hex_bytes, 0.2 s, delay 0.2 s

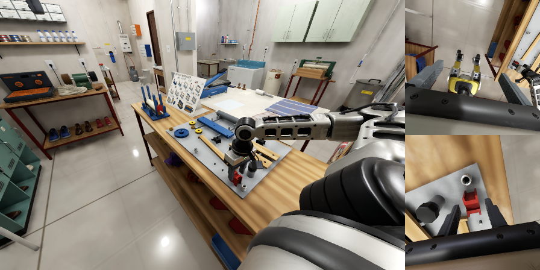R 135 430 356, 0 100 0, -85 0 -53, 49. L -245 -41 180, 0 100 0, 77 0 64, 110. Base. Head -40 34. Camera 490, 0 56 83, 100 0 0

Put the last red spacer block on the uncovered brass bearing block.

8008018108008008008E3800800800800800800000800800800800800
